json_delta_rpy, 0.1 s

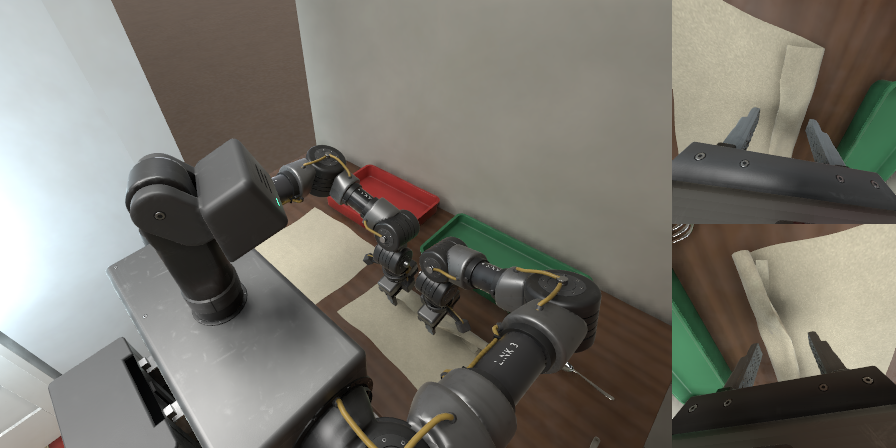R 507 -66 889, 24 0 -97, -97 0 -24, 65. L 506 64 889, 24 1 -97, 97 0 24, 65. Base. Camera 8 -310 1755, 45 58 -68, 73 -67 -9

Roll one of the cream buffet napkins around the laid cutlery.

{"right": {"position": {"x": 5.1, "y": 0.1, "z": 5.6}, "rotation": {"roll": 0.0, "pitch": 3.7, "yaw": 0.0}}, "left": {"position": {"x": 5.1, "y": 0.2, "z": 5.7}, "rotation": {"roll": 0.3, "pitch": 3.3, "yaw": 0.1}}}
